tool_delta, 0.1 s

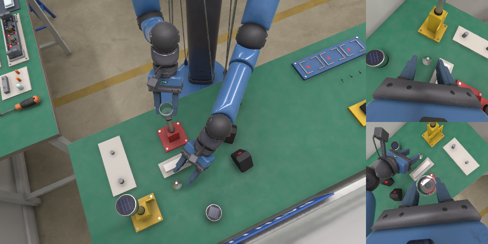R -83 684 346, -5 86 -50, -99 0 11, 42. L -39 840 175, -51 71 -49, -69 1 72, 50. Base. Camera 920, -4 91 40, 100 5 0

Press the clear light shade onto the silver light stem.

R500500499500500500490 L500500500 B500500500
